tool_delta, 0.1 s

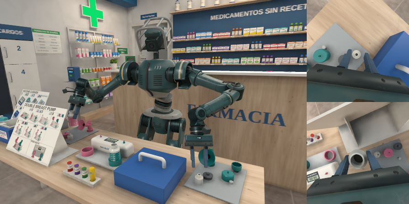R -497 330 1066, -27 90 -34, -79 0 61, 51. L 181 428 677, -2 89 -46, -100 0 5, 38. Base. Camera 522, 0 23 97, 100 2 0

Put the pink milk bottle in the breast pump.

R503447499505500491490 L500500500500500500500 B500500500
